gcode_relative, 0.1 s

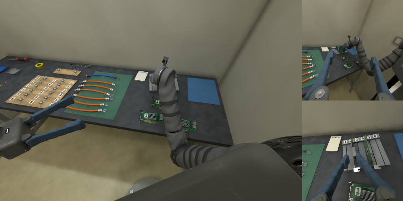R 614 -253 85, 70 -20 -69, -32 -95 -5, 23. L 372 129 268, 33 -94 -7, -93 -33 17, 124. Camera 93 -25 572, 61 -21 -77, -33 -94 0

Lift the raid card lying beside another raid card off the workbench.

T1 G91 G1 X0.7 Y1.9 Z20.8 A-0.7 B-0.4 C0.5 S52.0
